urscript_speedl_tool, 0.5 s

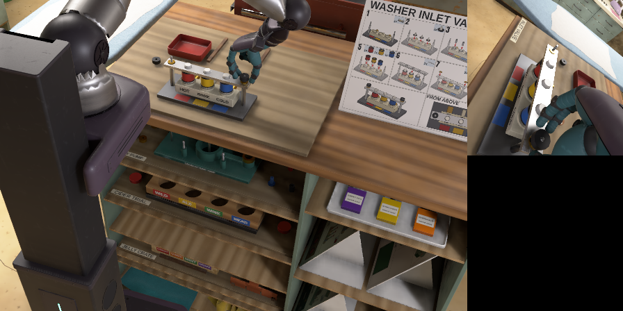R 53 855 1217, 1 100 0, -83 1 55, 29, tips 15 25 125, 23 69 126, 6 69 126, -10 40 66, -21 39 59. Base. Camera 1856, 2 68 73, 100 -3 0

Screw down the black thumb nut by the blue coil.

speedl(in_tool([0.002, -0.001, -0.001, 0.00, 0.01, -2.07]), a=5)
rq_move(177)
set_thumb([0.000, 0.000, 0.000])
set_index([0.000, 0.000, 0.000])
set_middle([0.000, 0.000, 0.000])
set_ring([0.000, 0.000, 0.000])
set_little([0.000, 0.000, 0.000])
set_base([0.000, 0.000, 0.000])
